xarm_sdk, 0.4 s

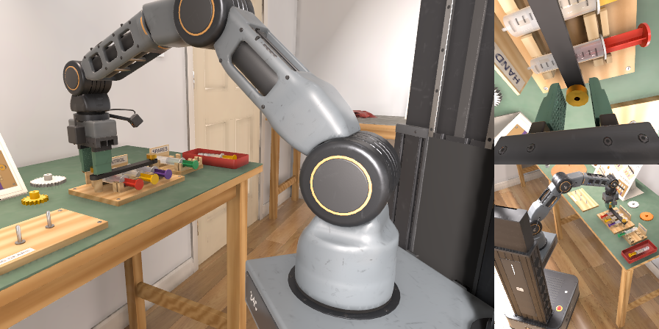R 434 -404 70, 0 0 -100, -63 77 0, 33. Base. Camera 325 390 259, -28 -93 -24, -96 28 1
arm.set_servo_cartesian([434.1, -404.0, 69.7, 179.9, 0.2, -140.6])
arm.set_gripper_position(301)
base.move(0.0, 0.0, 0.0)

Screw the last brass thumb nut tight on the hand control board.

arm.set_servo_cartesian([434.1, -404.1, 70.1, 179.9, 0.2, -89.5])
